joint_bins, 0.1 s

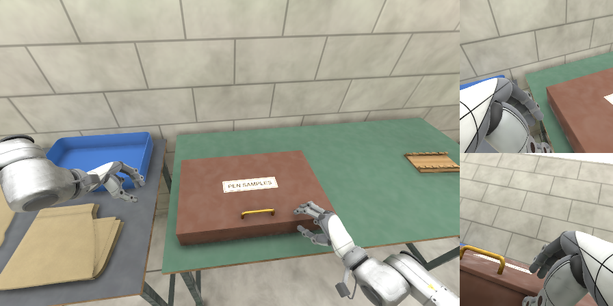R joints -28 50 -9 119 -153 -9 -149, 420 -266 924, 65 46 -61, 68 0 73, 37, tips 14 24 134, 26 77 136, 7 77 135, -11 44 71. L joints 49 83 -58 125 -121 41 -104, 510 214 1034, 0 -44 -90, -100 0 0, 35, tips 14 -25 134, 25 -76 135, 7 -76 135, -11 -44 72. Torso joints 806. Base. Camera 133 -10 1511, 72 -9 -69, -12 -99 0

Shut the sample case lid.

128 128 128 128 128 128 128 88 128 128 128 128 128 128 128 128 128 128 128 128 128 128 128 128 128 128 128 86 128 128 128 128 128 128 128 128 128 128 128 128 128 128 128 128
